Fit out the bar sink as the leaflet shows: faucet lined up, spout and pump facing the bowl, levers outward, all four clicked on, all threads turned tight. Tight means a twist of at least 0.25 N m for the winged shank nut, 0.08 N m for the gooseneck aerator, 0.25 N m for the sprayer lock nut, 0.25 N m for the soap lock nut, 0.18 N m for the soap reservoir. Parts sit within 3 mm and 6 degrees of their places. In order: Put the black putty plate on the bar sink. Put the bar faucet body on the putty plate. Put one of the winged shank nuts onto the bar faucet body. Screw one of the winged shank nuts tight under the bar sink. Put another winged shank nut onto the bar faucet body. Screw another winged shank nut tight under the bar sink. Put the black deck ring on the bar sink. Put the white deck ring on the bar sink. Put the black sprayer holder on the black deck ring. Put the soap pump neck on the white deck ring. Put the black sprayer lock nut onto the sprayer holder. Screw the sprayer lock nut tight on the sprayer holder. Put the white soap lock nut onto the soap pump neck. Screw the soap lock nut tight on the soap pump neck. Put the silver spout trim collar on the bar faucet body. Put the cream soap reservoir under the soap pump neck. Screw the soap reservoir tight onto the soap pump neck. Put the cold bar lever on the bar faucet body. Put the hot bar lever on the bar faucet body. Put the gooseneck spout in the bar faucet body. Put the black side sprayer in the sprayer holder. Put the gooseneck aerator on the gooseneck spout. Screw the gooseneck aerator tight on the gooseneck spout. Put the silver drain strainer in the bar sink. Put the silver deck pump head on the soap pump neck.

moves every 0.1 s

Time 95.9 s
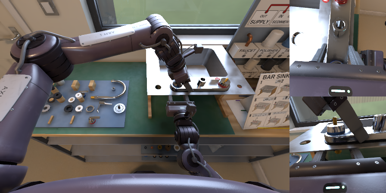C553 R538612343499500600600500501055e587620217 L551606343557582500501500400057e444547310 E500553

R499500507509500500500e505501515
R498501510512500500500
R498501510512500500500
R499500507509504500500
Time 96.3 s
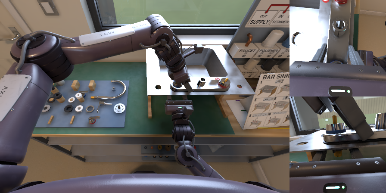C553 R538613348500482598600500500055e588621222 L551606343557582500501500400057e444547310 E500553

R501500502504511500500
R502499499501515500500
R502499498500516500500
R502500498500516500500
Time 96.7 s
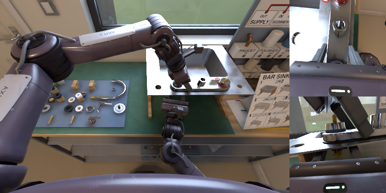C553 R539612348521480596598501478055e573625224 L551606343557582500501500400057e444547310 E500553

R502500499500516500500
R503499499500516500500
R502499498500516500500
R502499497500516500500
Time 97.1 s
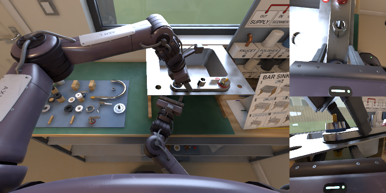C553 R540613348544480588589500455055e557628227 L551606343557582500501500400057e444547310 E500553

R502499497500515500500
R501499498500511500500
R501499498500505500500e484498504
hold
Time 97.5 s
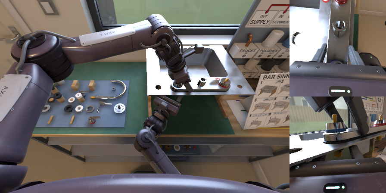C553 R541613347555480581583500444055e545627230 L552606343557582500501500400057e444547309 E500553

R500499499500500500494
hold
R499500499
R499500499500500500494
